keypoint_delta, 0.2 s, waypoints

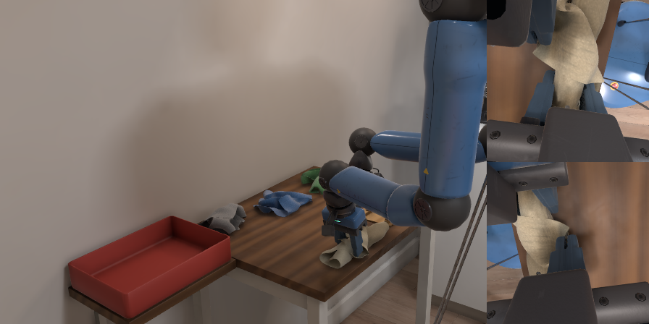R 245 659 1339, -19 95 -25, -79 1 62, 2. L 232 681 1269, 20 95 23, 74 0 -67, 34. Base. Camera 702, -2 33 94, 100 5 0

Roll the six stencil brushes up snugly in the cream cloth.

R501488502513502504504502507 L500500500496500503503500497 B500500500
